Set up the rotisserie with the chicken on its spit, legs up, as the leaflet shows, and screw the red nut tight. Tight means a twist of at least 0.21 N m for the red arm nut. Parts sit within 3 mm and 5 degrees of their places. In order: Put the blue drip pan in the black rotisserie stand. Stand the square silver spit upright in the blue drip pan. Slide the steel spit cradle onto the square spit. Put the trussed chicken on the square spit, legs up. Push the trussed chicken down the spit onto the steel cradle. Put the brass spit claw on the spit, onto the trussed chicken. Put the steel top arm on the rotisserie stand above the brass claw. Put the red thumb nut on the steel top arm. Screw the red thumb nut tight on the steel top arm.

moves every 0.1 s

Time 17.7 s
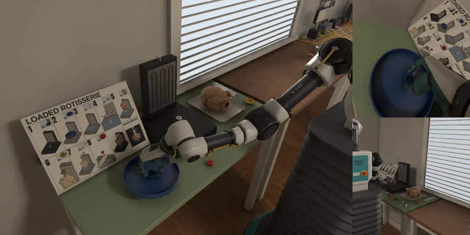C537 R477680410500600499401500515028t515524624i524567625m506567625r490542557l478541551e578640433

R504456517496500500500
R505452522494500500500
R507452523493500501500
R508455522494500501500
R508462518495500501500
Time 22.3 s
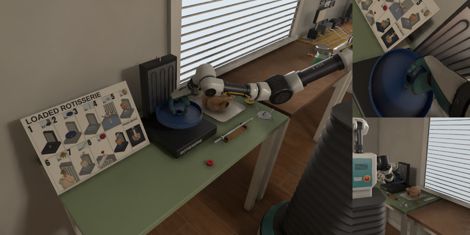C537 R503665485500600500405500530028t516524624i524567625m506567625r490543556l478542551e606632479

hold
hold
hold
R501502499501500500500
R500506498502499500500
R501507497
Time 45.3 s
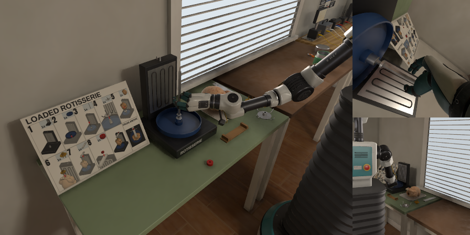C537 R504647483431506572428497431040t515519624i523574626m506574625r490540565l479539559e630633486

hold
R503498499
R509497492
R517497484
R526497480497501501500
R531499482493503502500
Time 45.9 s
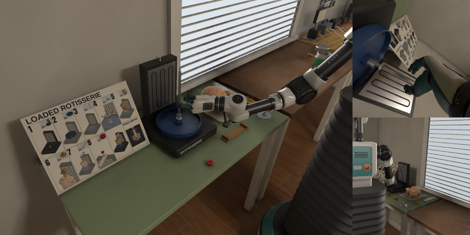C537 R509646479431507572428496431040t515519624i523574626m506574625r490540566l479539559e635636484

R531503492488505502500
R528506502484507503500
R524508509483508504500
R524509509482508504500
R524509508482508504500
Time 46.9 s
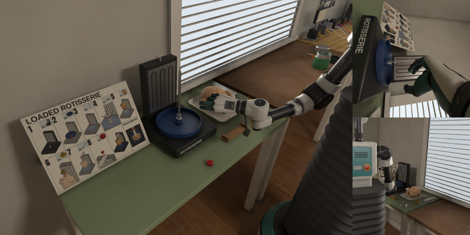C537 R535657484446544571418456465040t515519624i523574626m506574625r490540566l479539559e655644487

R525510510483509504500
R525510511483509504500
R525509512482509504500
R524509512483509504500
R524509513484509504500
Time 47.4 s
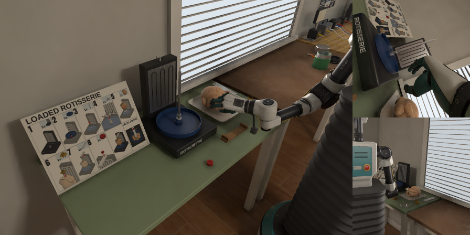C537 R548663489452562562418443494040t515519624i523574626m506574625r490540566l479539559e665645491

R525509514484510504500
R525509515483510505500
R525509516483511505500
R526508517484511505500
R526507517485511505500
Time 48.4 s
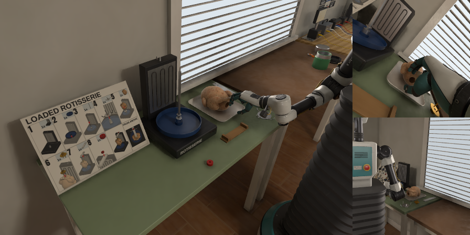C537 R574673507458583537438444555040t515519624i523574626m506574625r490540566l479539559e683641505

R527504519486514506500
R528503518487514506500
R528503517488513505500
R528503516488513505500
R528503515488514506500
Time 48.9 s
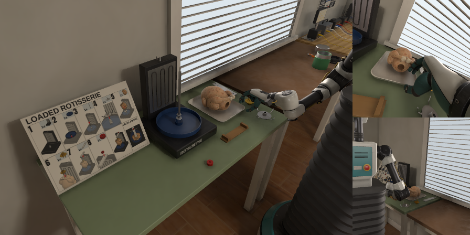C537 R588676516457586527459455579040t515519624i523574626m506574625r490540566l479539559e692635514

R529502513487515506500
R530502511488515505500
R530501509488515505500
R531501507488515505500
R531501504488515505500
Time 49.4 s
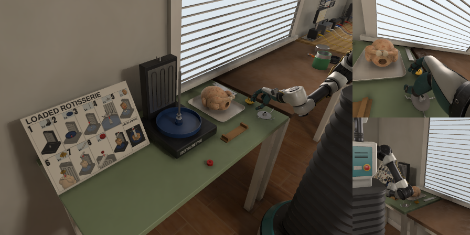C537 R603677522454587519486471595040t515519624i523574626m506574625r490540566l479539559e701629520

R531501502489515504500
R532500500489515504500
R532499498489515504500
R530499496489515503500
R527499495490514502500
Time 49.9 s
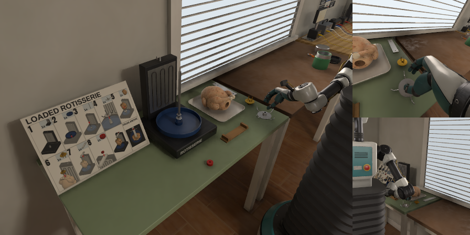C537 R619678522452586514513491599040t515519624i523574626m506574625r490540566l479539559e711624520

R521498495492511502500
R515498496495508501500
R508499497497504501500
hold
hold
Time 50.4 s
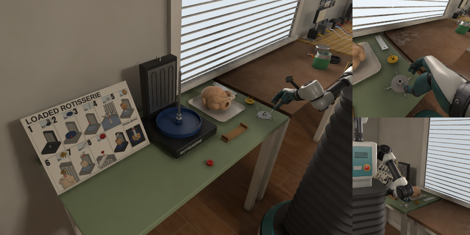C537 R627678521451586512525500597040t515519624i523574626m506574625r490540566l479539559e715622519

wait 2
R499498498
R498499498
R497500498
R498500498
hold
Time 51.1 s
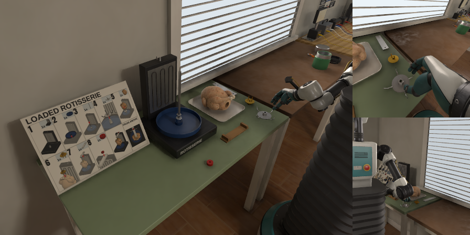C537 R626678521451586512525500597040t515519624i523574626m506574625r490540566l479539559e715623519

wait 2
Rt500499500i500502500m500499499
Rt500492501i498510501m499488493
Rt500481502i495521501m499475477
Rt500474499i494523499m500471458
Rt500477497i496520497m499482461
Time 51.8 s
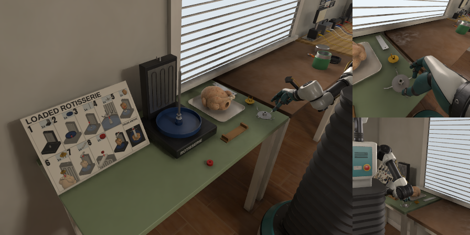C537 R626678520451586512525500597055t515502626i520593627m505550603r490540566l479539559e715623518

Ri498513497m501493473
Ri497506498m501498491
Rm501500495
hold
Ri499502499m500501498
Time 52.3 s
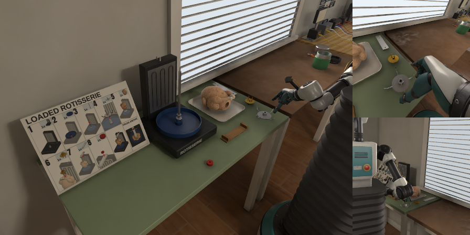C537 R626678520451586512525500597070t514488623i515604624m506543575r490540566l479539559e715623518

Rt501500500
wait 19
R496506499t500508502i500496501
R491514500500501499500t500517502i500488501
R488520501i500488500
R488520502t500512500
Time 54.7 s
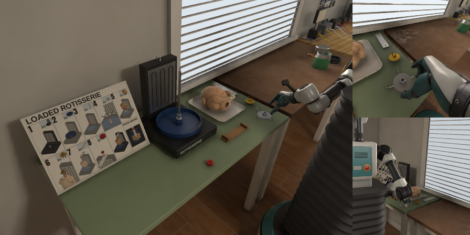C537 R623683521452587513526500597051t516502625i515592626m506543574r490540566l479539559e712626517

R490518501t500509499i500492499
R491515501t500511499i500487500
R492513501t500512500i500486501
R493510501t500502500i500497500
R495506500t500508499i501494499m500500498r500500499l500500499
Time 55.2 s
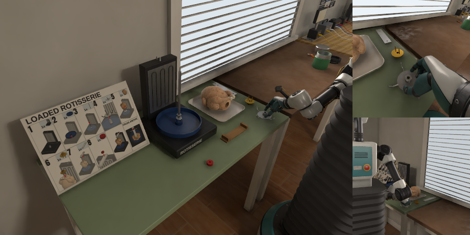C537 R619691522452587513526500597029t516516624i515577626m506543574r490540566l479539559e707629516

R498502499t500502500i500497500m500501500r500500501l500500501
Rm500500501r500500501
Rt500501500i500498500m500500501r500500501l500500501
Rt500508499i500492499m500500498r500500498l500500498
Rt500504500i500495500m500500499r500500499l500500499
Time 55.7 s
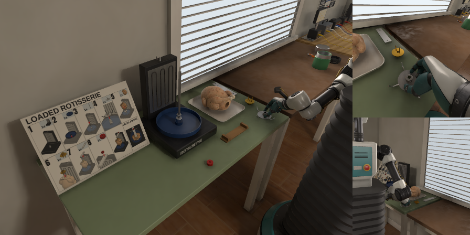C537 R618692522452587513526500597020t515522624i516571625m506544573r490540566l479539559e707629515

Rt499503500m500500501
Rt499502501i499497501m500500501r500500501l500500501
Ri500495500m500500501
Rt500503501i500494500
Rt500505500i500493500
Rt500506500i500494500
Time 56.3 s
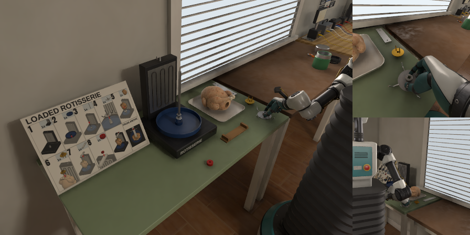C537 R618692522452587513526500597012t515526625i515564626m506543574r490540566l478539560e707629515

Rt500506500i500498500
Rt500502499i500496499
Rt501508498i502489497m500500499r500500499l501500499
Rt502514495i503483494m500500497r500500497l501500497
Rt502518494i503481493
Rm500500497r500500497
Ri503482494m500500497r500500497l500500498
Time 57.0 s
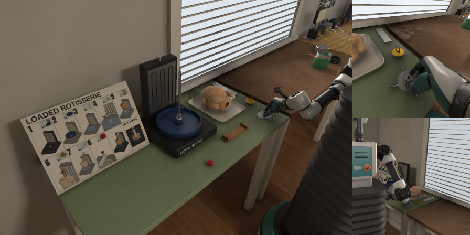C537 R618692522452587513526500597008t515529624i515560625m506544571r490540563l479539557e707629515

Rm500500497l501500498
Rm500500497r500500497l501501498
Rm500500497r500500497l500501498
Rt502516496i503485495m500500497l500500498
R500492499t501508498i501492497m500500497r500501497l500500498
R500482498m500500497l500501498
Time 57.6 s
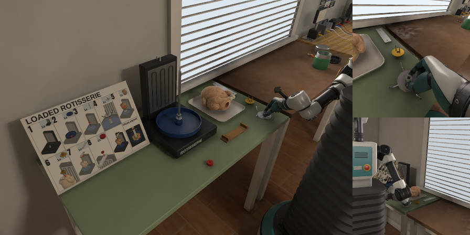C537 R618691522452587513526500597008t515529624i516561626m507544566r490540558l479540553e707629516

R496473498t501509498
R490469496500498499500m500501498r499501499
R478474492499494499500t502511497i502489497r499502499
R463485487498491498500t502513497i502488497
R452493481497489497500t501514496i502486496
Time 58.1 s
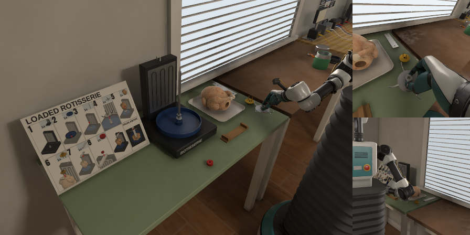C537 R610680520453588508519501598009t515529624i516561626m507545563r490542556l478541552e700629521

R448495477497488497500t502516496i503484495
R448491474496487498500t502517495i503482493l500501499
R449487474496487499500t502518495i503481493
R450482474497487499500
R452479474497488499500i503482493
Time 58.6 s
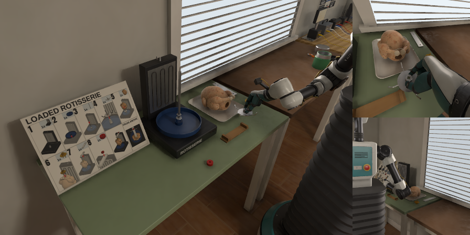C537 R584676507456590493497507600008t515529624i515560626m507545563r490543556l478542551e681637514

R454474476498489500500
R454470478498488501500
R455466482499488501500
R456463486500489501500
R458461490502490501500
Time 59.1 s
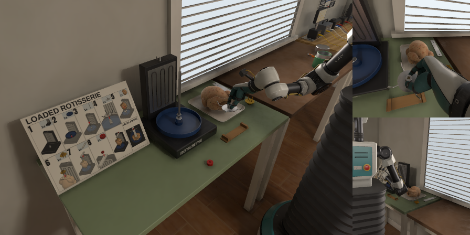C537 R561661497459589482478510597008t515529625i515560626m507545563r490543556l478542551e659639509

R460459494503490501500
R460455497503490502500
R463454501503490502500
R465453503504491502500
R466452506504492501500
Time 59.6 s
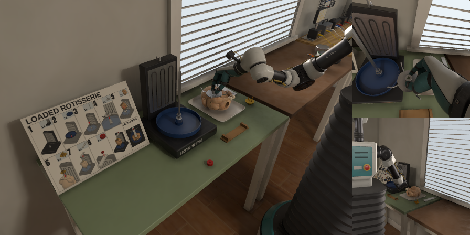C537 R541640496460589479461504592008t515529625i515560626m507545563r490543556l478542551e639632508

R467451507503492502500
R469450509503492502500
R469450508502491502500
R469449507501490502500
R469453502500489503500
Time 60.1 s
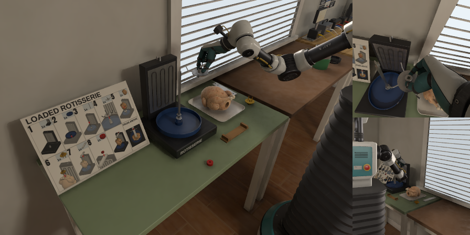C537 R524616500462589477447499585008t515529625i516560626m507545563r490543556l478542551e621619507

R470458494498488503500
R474467487497489503500
R481477485497491502500
R490487488498494502500
R497493494
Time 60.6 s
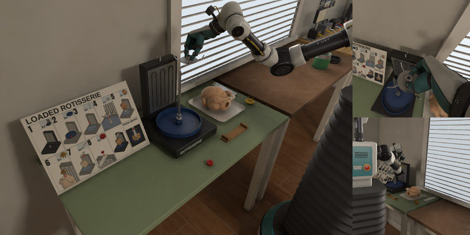C537 R512602495464587467434500575008t515529625i516560626m507545563r490543556l478542551e611610501

hold
Rt503519494i503483494
R502498500500500500500
hold
R501497499
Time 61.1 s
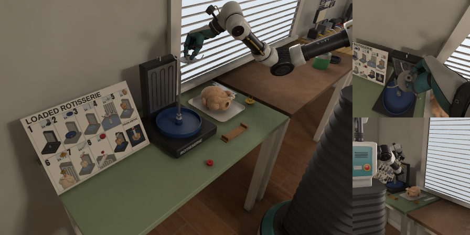C537 R512602495463587467433500574008t515529624i516560626m507545563r490543556l478542551e611610501

hold
hold
hold
R498499494
R493500489
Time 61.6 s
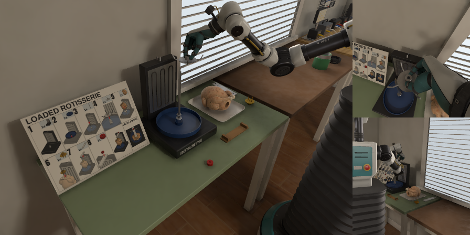C537 R511602494463587467433500574008t515530624i516560626m507545563r490543556l478542551e610610500

R490501486
R490499486500501501500
R491500487
R491500487501501500500
R493502489
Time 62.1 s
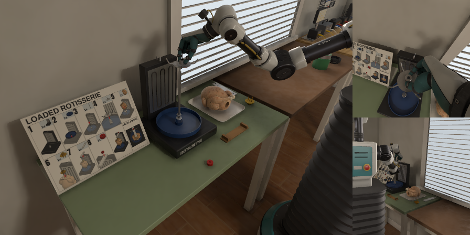C537 R505604487463587467434500575008t515530624i516560626m507545563r490543556l478542551e607609489

R495503491
R498505495500501501500
R500504498
R502503500
R502499500
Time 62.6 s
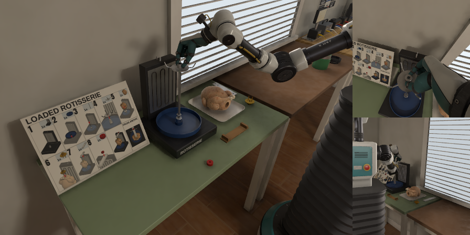C537 R504607486462587468435500576008t515530624i516560626m507545563r490543556l478542551e606610486

hold
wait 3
R503497500
R504497500
hold
hold
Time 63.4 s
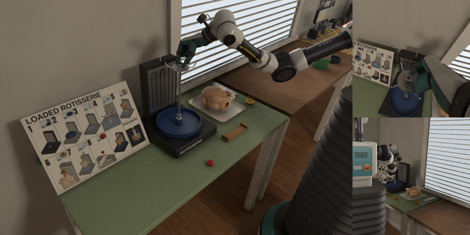C537 R504607486462587468434499576008t515530624i516560626m507545563r490543556l478542551e607610487

hold
R502501499
R502504499
R502506499
R502506500
R502506500
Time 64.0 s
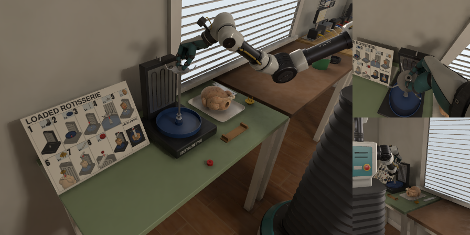C537 R504610486462587468434499576008t515530624i516560626m507545563r490543556l478542551e608611487

R502506500
hold
hold
R501497499
hold
hold
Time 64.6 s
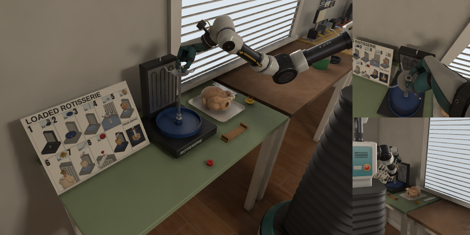C537 R504612486462587468435499576008t515530624i516560626m507545563r490543556l478542551e609612488

R502508499
R502520499
R502530500
R502531500
R502532500
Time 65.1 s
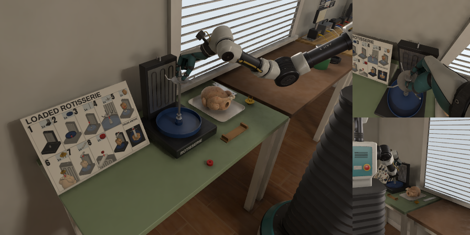C537 R504623486462587468434499576008t515530624i516560626m507545563r490543556l478542551e612617489

R502532499
R502532499
R502533499
R501532500
R502532500
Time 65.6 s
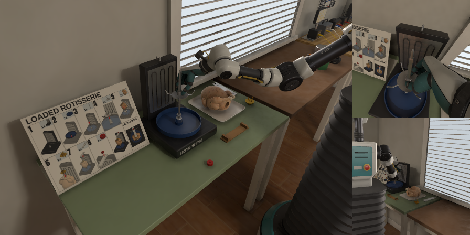C537 R504640486463587468434500575008t515530624i516560626m507545563r490543556l478542551e617622488

R502531500
R502532499
R501531500
R501528500
R502522499
